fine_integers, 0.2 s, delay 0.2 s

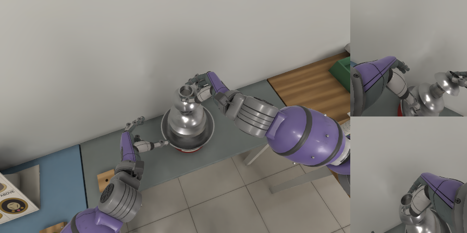R 704 88 348, 31 76 -57, 93 -38 0, 23, tips 15 20 124, 15 72 125, 6 45 63, -10 42 56. L 623 209 288, 52 -67 -53, -78 -62 3, 93, tips 15 7 124, 24 -101 125, 7 -101 125, -10 -40 66. Base. Camera 377 139 825, 47 -1 -88, -16 -98 -8
70381,8757,34847,-19942,-13465,-10439,2308,1480,2011,12424,1496,7166,12540,640,4474,6328,-1008,4221,5630,62327,20941,28794,21906,-10302,11883,9338,1472,739,12446,2403,-10089,12548,663,-10109,12519,-993,-4016,6609,0,0,0

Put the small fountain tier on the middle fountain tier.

70404,8732,31728,-19943,-13470,-10433,775,1674,4263,11904,1789,4969,11939,641,4476,6319,-1006,4224,5622,62327,20927,28794,21908,-10302,11884,9360,1491,797,12443,2395,-10154,12547,656,-10167,12508,-992,-4016,6619,-4,3,0
